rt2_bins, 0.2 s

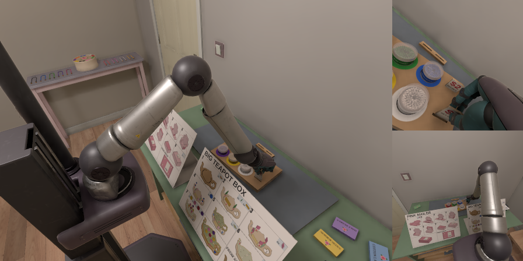R 615 -106 89, 5 0 -100, 100 7 5, 0, tips 15 39 124, 24 53 126, 6 54 125, -10 42 57, -22 41 52. Base. Camera 113 -509 816, 36 70 -62, 86 -50 -7

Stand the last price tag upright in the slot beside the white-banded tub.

0 128 130 128 128 128 128 255 128 128 128 128 128 128 128 128 128 128 128 128 128 128 128 128 128 128
